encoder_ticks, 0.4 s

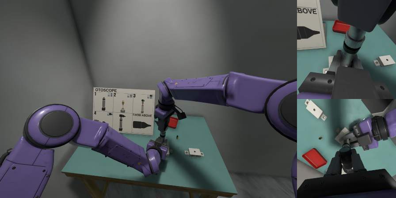R joints 145 2 29 84 139 78 143, 535 -85 197, 0 1 -100, -72 70 1, 29. L joints 120 -2 44 108 -142 -60 149, 541 -88 78, 81 -38 -45, -42 -91 -1, 30. Torso joints 678. Camera 139 -2 615, 84 -2 -54, -2 -100 0
3692,2076,2377,3004,3629,2930,3678,29,3413,2022,2548,3282,436,1363,3748,30,678

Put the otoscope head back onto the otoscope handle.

3747,1932,2227,3000,3864,2911,4028,64,3412,2023,2548,3279,436,1366,3748,20,678
